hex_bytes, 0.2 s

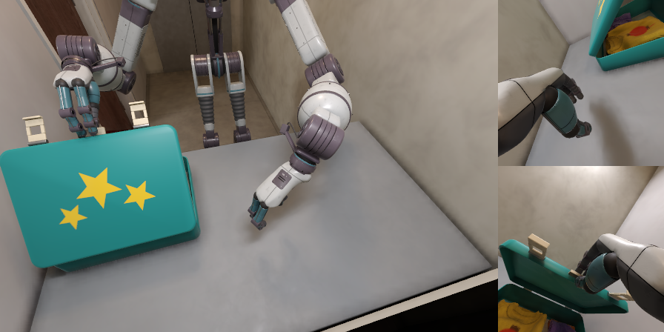R -378 365 425, 19 73 -66, 19 -68 -70, 3, tips 21 45 153, 30 68 154, 6 69 154. L 67 574 325, 1 100 1, 74 -1 67, 63, tips 21 -16 153, 30 -99 155, 5 -99 154. Base. Camera 690, 1 76 65, 100 -2 0

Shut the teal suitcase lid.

7F97067FC7387F87F3FFF800800800800800800800800800800800800800800800799800800800800800800800800800800800800
